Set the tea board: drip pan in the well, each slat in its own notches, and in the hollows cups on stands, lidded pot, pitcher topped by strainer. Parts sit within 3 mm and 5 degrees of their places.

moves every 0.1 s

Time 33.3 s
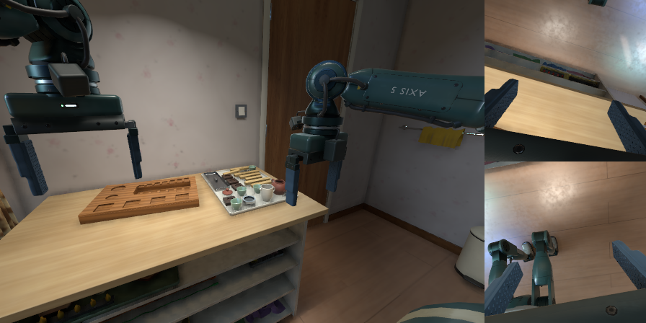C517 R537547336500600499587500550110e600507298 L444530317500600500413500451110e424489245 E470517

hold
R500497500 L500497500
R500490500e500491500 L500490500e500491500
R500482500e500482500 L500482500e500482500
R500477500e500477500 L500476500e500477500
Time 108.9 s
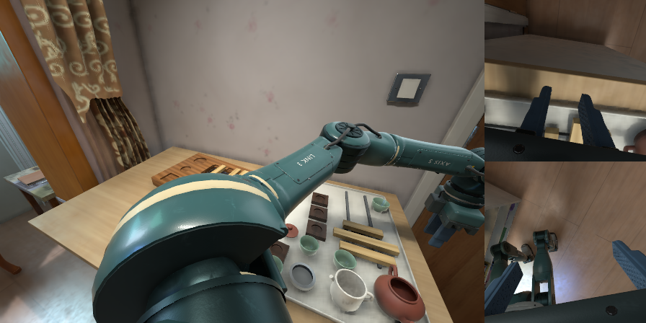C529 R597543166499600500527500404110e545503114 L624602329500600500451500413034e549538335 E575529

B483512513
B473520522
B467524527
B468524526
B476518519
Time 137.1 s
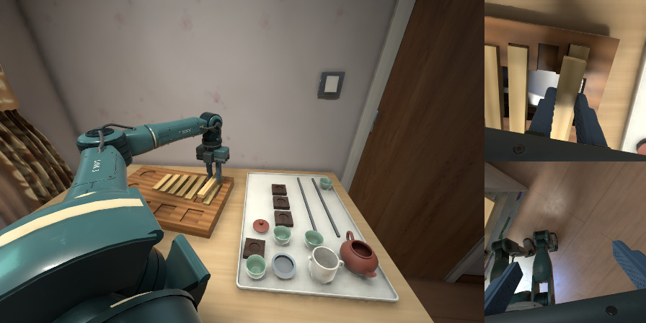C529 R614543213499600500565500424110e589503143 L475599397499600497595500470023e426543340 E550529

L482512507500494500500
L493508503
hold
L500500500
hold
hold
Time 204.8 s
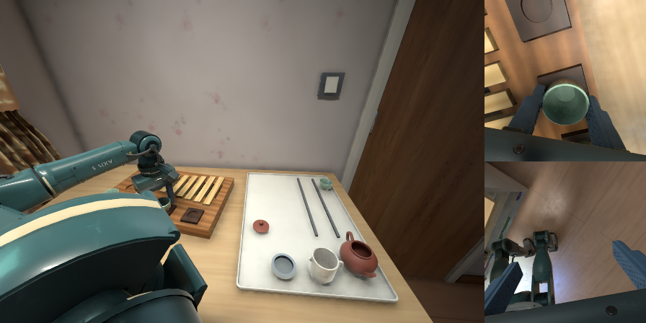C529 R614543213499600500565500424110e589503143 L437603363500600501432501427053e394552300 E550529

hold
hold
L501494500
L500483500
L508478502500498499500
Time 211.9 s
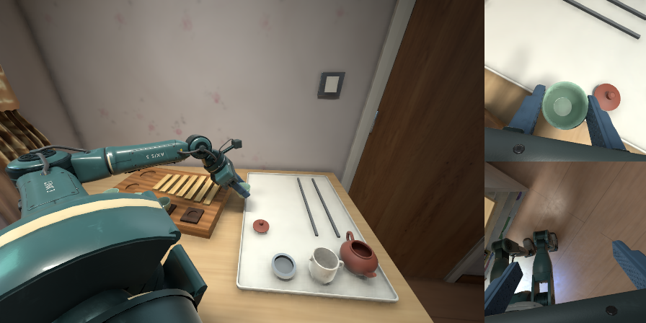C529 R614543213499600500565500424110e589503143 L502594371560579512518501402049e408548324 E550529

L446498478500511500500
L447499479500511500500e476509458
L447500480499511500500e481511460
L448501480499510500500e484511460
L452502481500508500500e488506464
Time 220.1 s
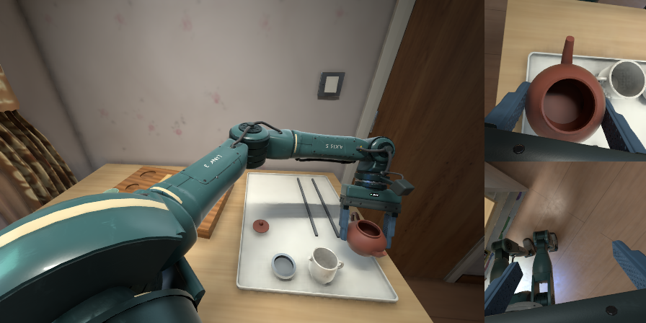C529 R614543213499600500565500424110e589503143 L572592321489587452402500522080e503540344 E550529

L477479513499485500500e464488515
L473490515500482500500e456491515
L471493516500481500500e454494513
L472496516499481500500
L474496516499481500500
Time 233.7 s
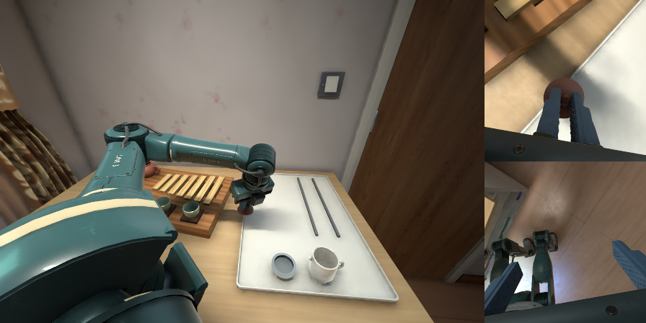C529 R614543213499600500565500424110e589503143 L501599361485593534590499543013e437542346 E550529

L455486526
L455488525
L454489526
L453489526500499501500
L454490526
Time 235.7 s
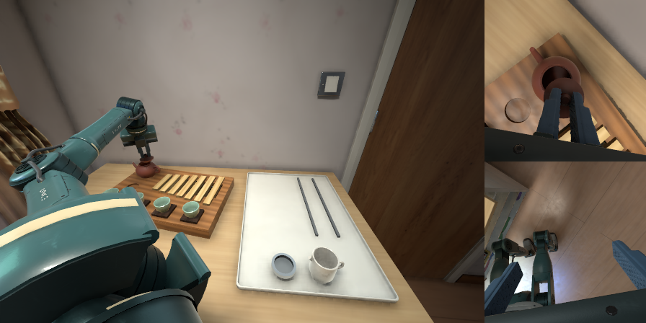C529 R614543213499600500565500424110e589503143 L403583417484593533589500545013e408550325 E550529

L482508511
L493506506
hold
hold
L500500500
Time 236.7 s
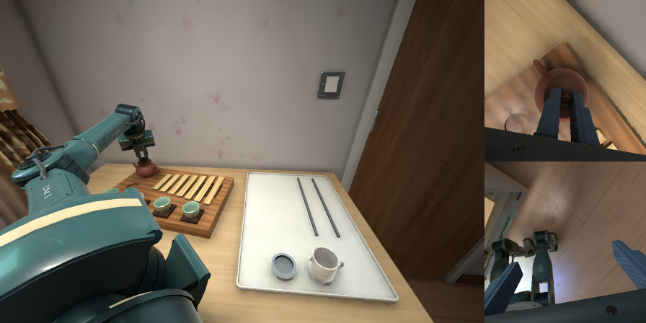C529 R614543213499600500565500424110e589503143 L400588419483592534589500545013e409550325 E550529

hold
L500502500
hold
hold
L500501500500500500511
hold
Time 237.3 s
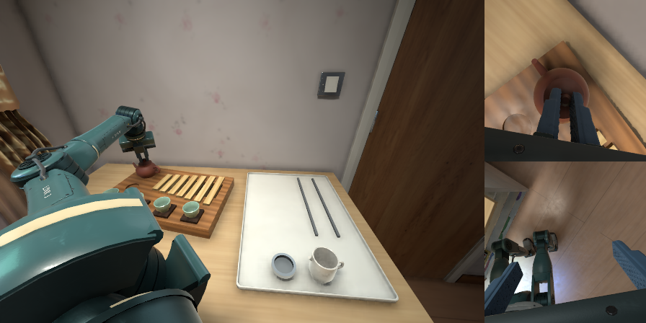C529 R614543213499600500565500424110e589503143 L400590419483592535589500545017e409550325 E550529

hold
hold
L500495500
L500487500
L506484496499501499500
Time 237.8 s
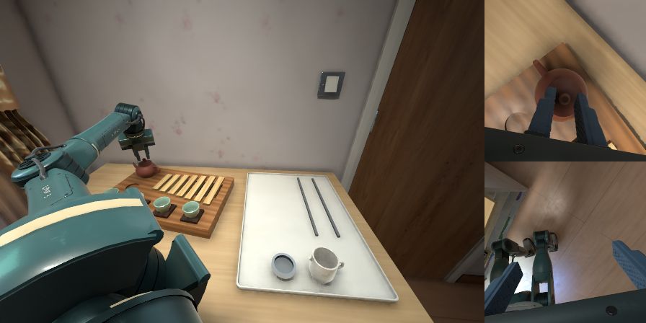C529 R614543213499600500565500424110e589503143 L400587419483592535589500545024e409550325 E550529

L518488488499503499500
L531493480498506499540e490507486
L540497474498508499540e489509485
L545499471497509499540e490509484
L547500468496510499538e492507487
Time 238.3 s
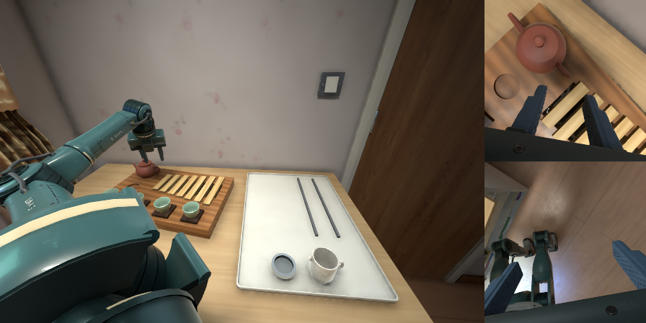C529 R614543213499600500565500424110e589503143 L419584406489594533594500533049e404553319 E550529

L548500468496511499500e494505490
L548501468496511498500e496504493
L549502468496511498500e497502495
L549502468496512499500e500500500
L548502468495512499500e501500502
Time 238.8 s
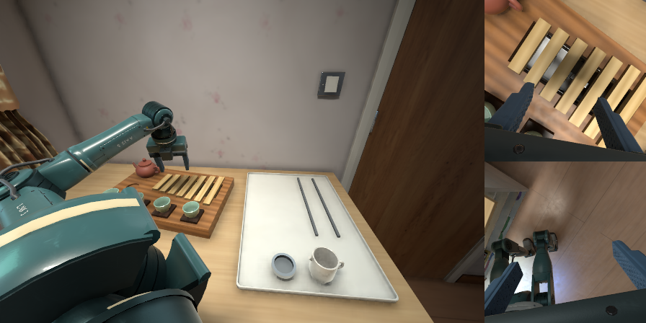C529 R614543213499600500565500424110e589503143 L444584389496596529599500513074e402554316 E550529

L548502468495512499500e504500506
L549502467495512499500
L547502468496512500500
L547503468496513500500
L548503468495513500500
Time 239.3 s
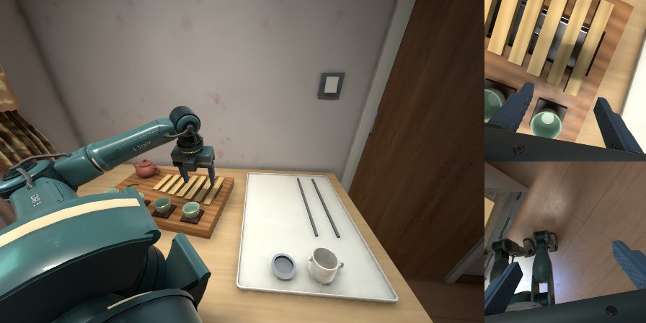C529 R614543213499600500565500424110e589503143 L469586372502598522599501490074e405553321 E550529

L547503468495512500500
L547503468495513500500
L547503468496513500500
L546503468496512500500
L547503468496512501500
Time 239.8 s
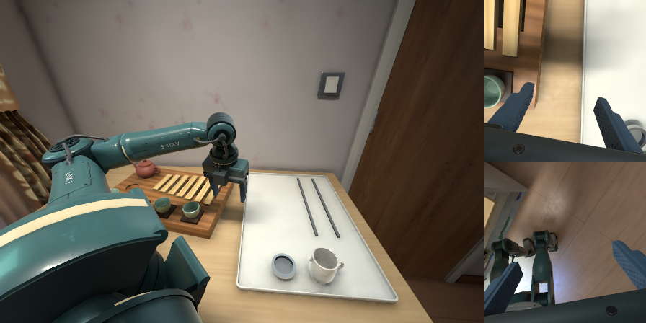C529 R614543213499600500565500424110e589503143 L495587354505599514594500467074e416546333 E550529

L546503469496512501500
L546503469496512501500
L546503468496512501500e546485524
L546504468497511501500e550482521
L545503469497511501500
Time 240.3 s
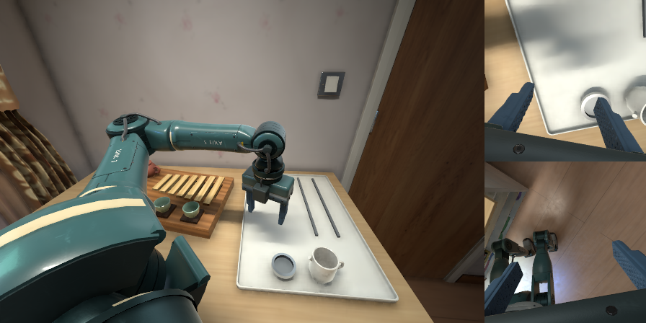C529 R614543213499600500565500424110e589503143 L517589338504600507586500449074e440538347 E550529

L545504469497511502500
L545505469497510502500
L545506470497509501500
L544506471498509501500
L537507475498508501500e547495497
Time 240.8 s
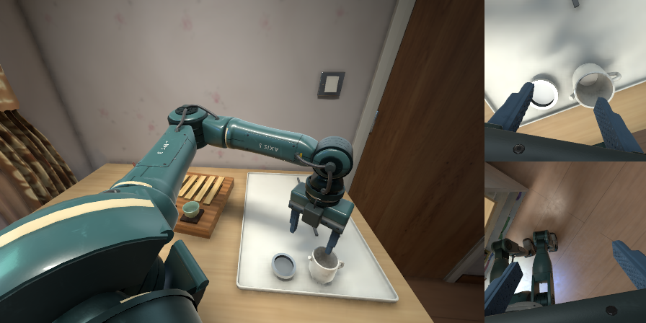C529 R614543213500600500565500424110e589503143 L541592322501600502575501434074e471534351 E550529

L529508480499506500500
L517506488499503500500
L507503495
hold
hold
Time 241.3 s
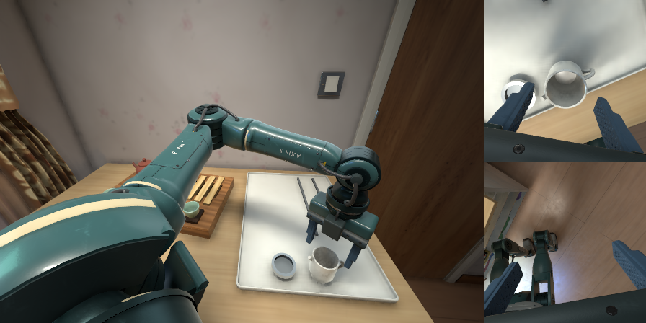C529 R614543213499600500565500424110e589503143 L549594316500600500572500430074e482533350 E550529

L500509500500501499500
L500519500
L500524501
L500525500
L500520500
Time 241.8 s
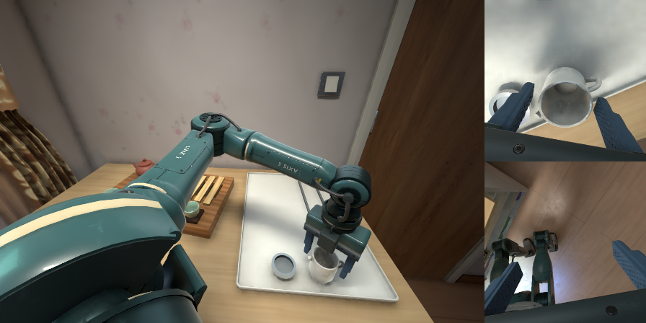C529 R614543213499600500565500424110e589503143 L549605316501600500571500430074e483537350 E550529

L500513500
L500507500
L500502500
hold
L500499500501500500473
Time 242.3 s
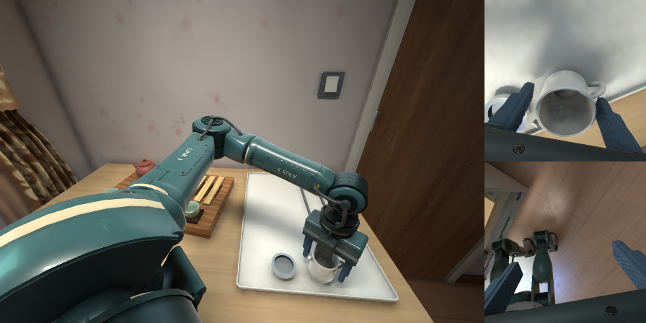C529 R614543213499600500565500424110e589503143 L549607316501600500571499430074e483539351 E550529

hold
L500500500
hold
hold
hold
L500499500
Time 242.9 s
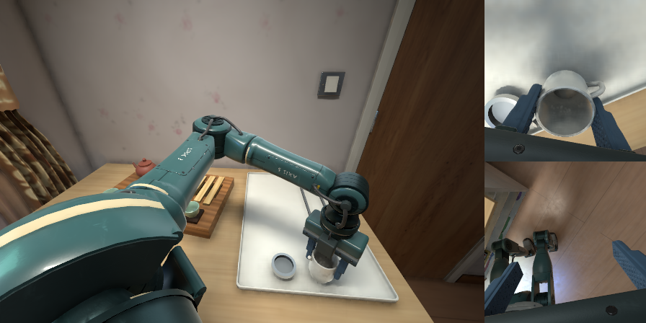C529 R614543213499600500565500424110e589503143 L549607316501600501571500430057e483539351 E550529

L500492500
L500483500
L497475501
L492471504
L479471511499501500500
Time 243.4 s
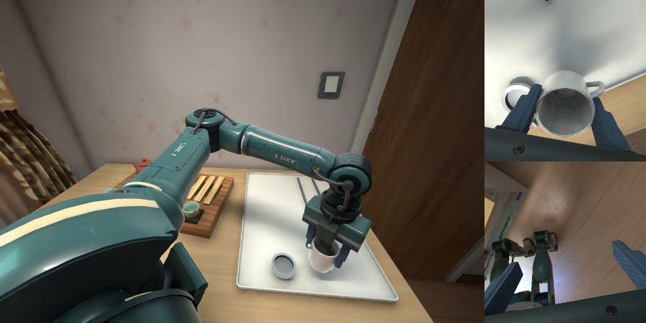C529 R614543213499600500565500424110e589503143 L547596317501600501571500429057e480535351 E550529

L464475518
L456481522500501500500e447495501
L453484524
L452487524500501501500
L451490524500501501500
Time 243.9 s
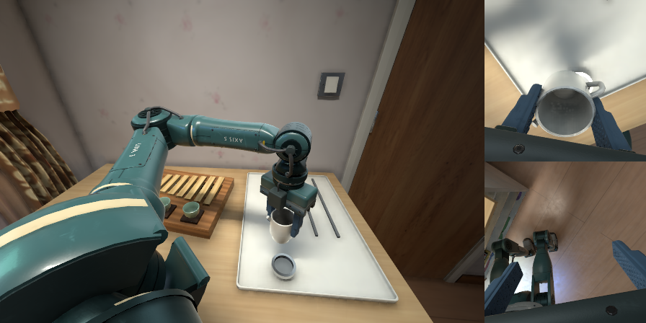C529 R614543212499600500565500424110e589503143 L523587329501600500569500428057e452535350 E550529

L451492525500502501500
L452492525
L451493525500501501500
L451494525500502501500
L451494526
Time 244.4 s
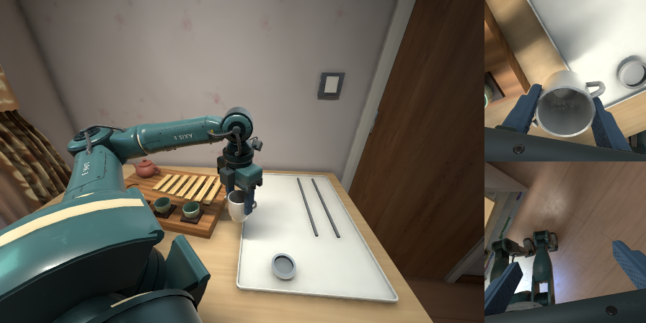C529 R614543213499600500565500424110e589503143 L497583343501600500567500426057e425542339 E550529

L451495526500501500500
L451495525500501500500e469519471
L451496525500502501500
L452497526
L451497526500501501500
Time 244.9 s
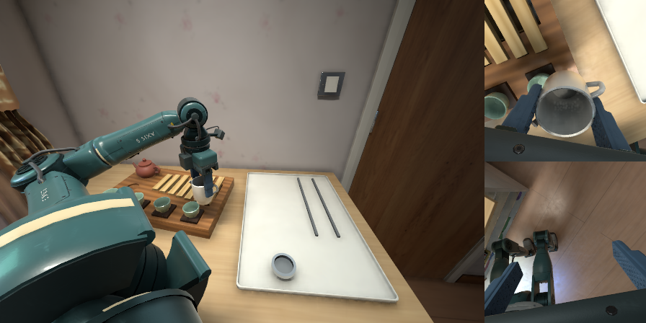C529 R614543213499600500565500424110e589503143 L471580357501600500566499424057e408551325 E550529

L450497526501501500500e482499476
L450498526501502501500e482489476
L450498526e485483480
L451498526501501501500e488482483
Re499500500 L450499526501501500500e491479485
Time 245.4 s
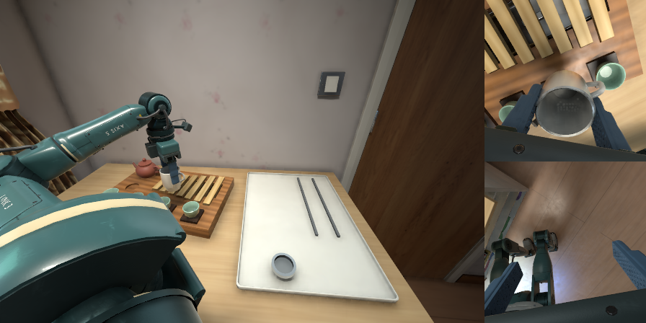C529 R614543213499600500565500424110e589503143 L444579370501600500563500423057e400547313 E550529

L451499526501502500500e495476489
L451500526
L451501526501501501500
L451503526501501501500
L452504526
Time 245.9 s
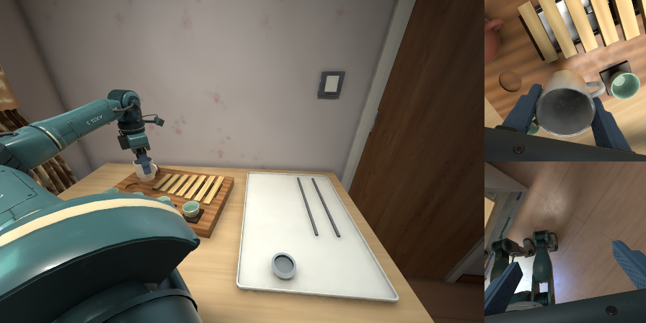C529 R614542213499600500565500424110e589503143 L418580384501600500562500421057e399539311 E550529

L453506526500501501500
L453509525e510504517
L456515523501501500500e512506521
L463521521501501500500
L477523513
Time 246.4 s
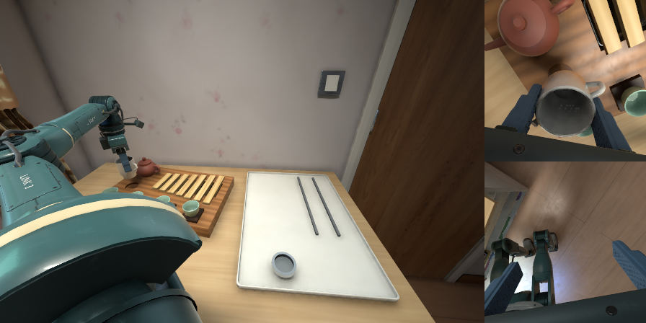C529 R614542213499600500565500424110e589502143 L395587396501600501560500420057e405540320 E550529

L492522506
L499514501
L501505500
hold
hold
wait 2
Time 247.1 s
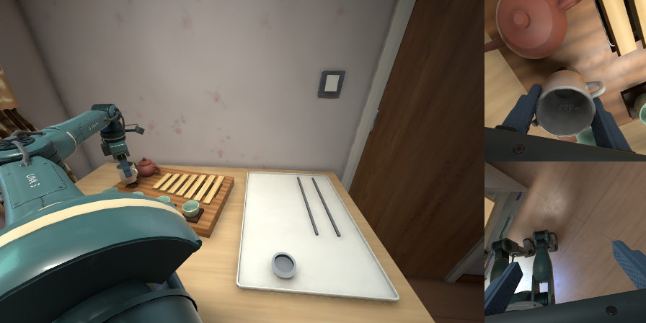C529 R614542213499600500565500424110e589502143 L394592397500600501560500420057e406541321 E550529

L501504500
L501508500
L500511500
L500512499
L500512500
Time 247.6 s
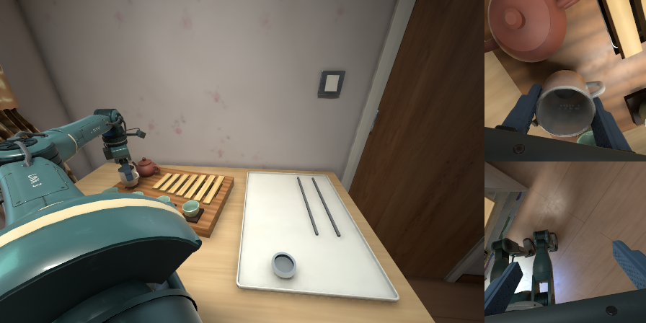C529 R614542213499600500565500424110e589502143 L395596396500600501560500420057e405541321 E550529

L500510500
L500506500
hold
hold
L500501500
L500502499
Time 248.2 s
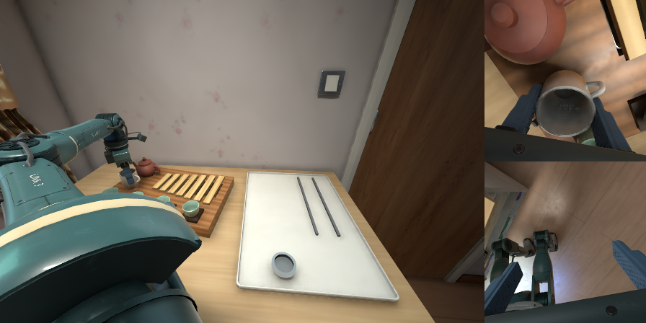C529 R614542213499600500565500424110e589502143 L395599396500600501560500420057e405541321 E550529

L500502499
L500501500500501500500
hold
hold
L500501500500500500513
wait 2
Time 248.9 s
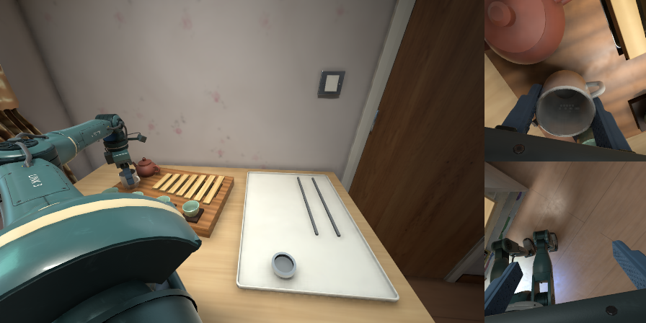C529 R614542213499600500565500424110e589502143 L395599396501600501560501420057e405541321 E550529

hold
hold
hold
L500499500
L500491500
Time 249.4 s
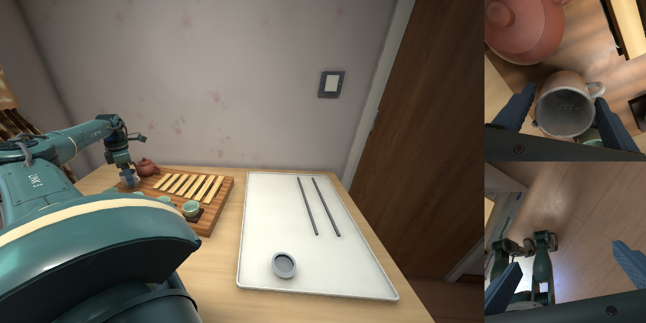C529 R614542213499600500565500424110e589502143 L395599396501600501560501420070e405541321 E550529

L500483499
L500479499
L502478499
L511481494e495498494
L522486488500500501504e490500486
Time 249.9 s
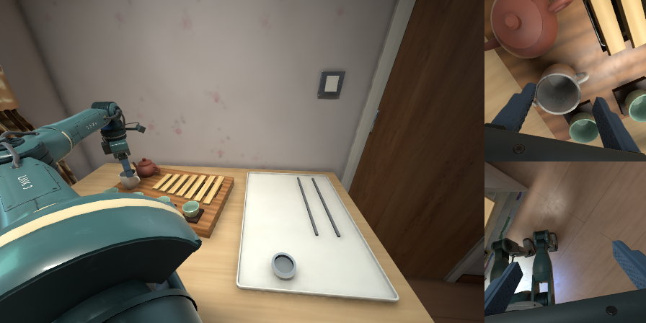C529 R614542213499600500565500424110e589503143 L397590395500600501560501420070e404540319 E550529

L534493481500500500500
L544498475
L548500472
L549502472e492500485
L549503473e495501490
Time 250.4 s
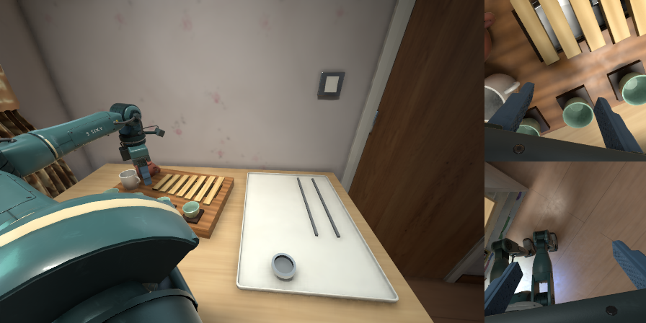C529 R614543213499600500565500424110e589503143 L419588382500600502560502420074e398540309 E550529

L549504473499501499500e497502494
L548504472e498501496
L549504472e500500500
L549505472e503501506
L549505473e505501510
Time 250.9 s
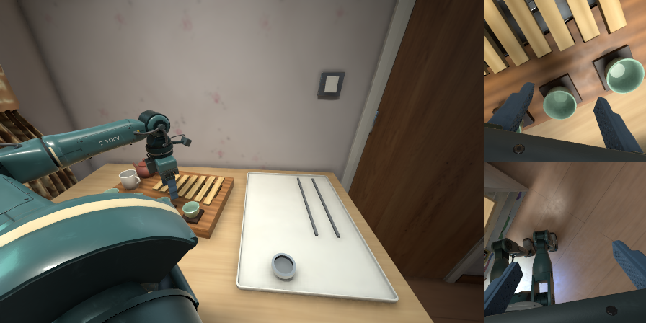C529 R614543213499600500565500424110e589503143 L444590367500600501559501419074e397540307 E550529

L548505473e507500513
L549506472e510501518
L548505473e513502522
L548506473499501500500e516504527
L548507472
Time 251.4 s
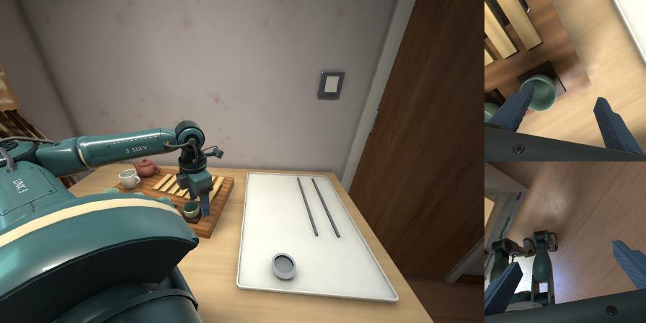C529 R614543213499600500565500424110e589503143 L470593352500600501559501419074e403541318 E550529

L547506473
L548506472
L547507473
L547507473
L547507473500501499500
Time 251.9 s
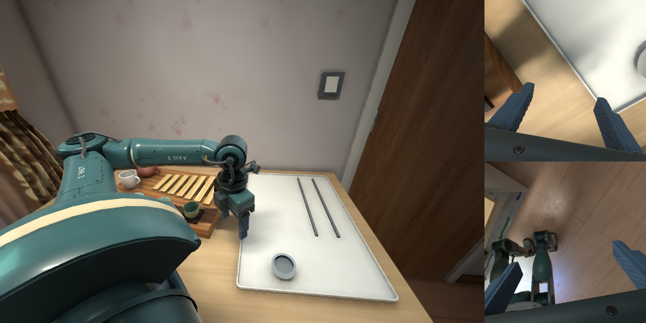C529 R614543213499600500565500424110e589503143 L498597335500600501558501419074e420545336 E550529

L547508473
L546508473
L546509473e558509523
L543510475
L534510481
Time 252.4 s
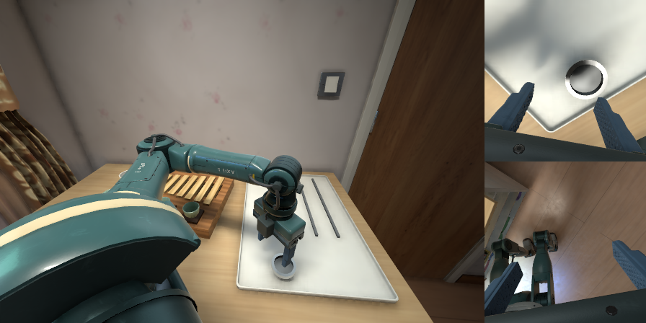C529 R614543213499600500565500424110e589503143 L522602321500600501558500418074e450551350 E550529

L524510486
L512506493
L504502498
hold
hold
L500510500
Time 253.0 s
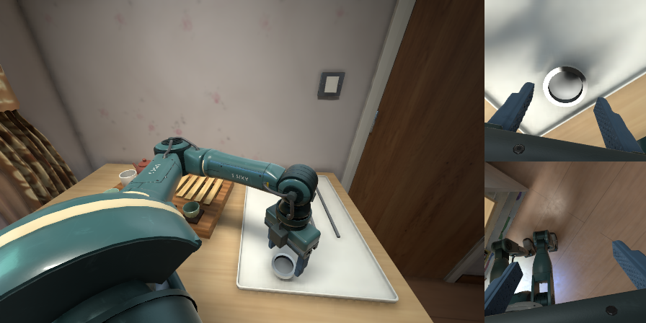C529 R614543213499600500565500424110e589503143 L527605319500600500558500418074e459553351 E550529

L500520500
L500522500
L500516500
L500509500
hold
